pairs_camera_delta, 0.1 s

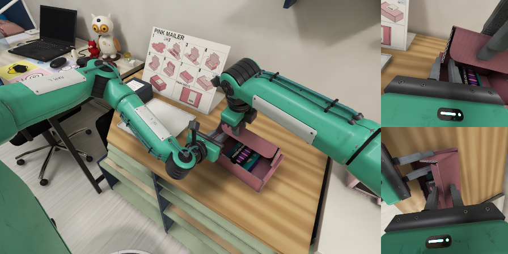R 153 4 607, 19 54 82, 66 -68 30, 28. L 104 21 672, 64 -38 67, 77 41 -49, 18. Base. Camera 575, 1 -72 -70

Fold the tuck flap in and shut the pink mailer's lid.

R: position x=+1 y=+2 z=+2 rotation rx=-0.1 ry=+0.1 rz=+0.0 grip=-1 | L: position x=+0 y=+1 z=+1 rotation rx=+0.0 ry=+0.2 rz=+0.0 grip=-1 | base forward=+0 left=+0 turn_left=+0.0
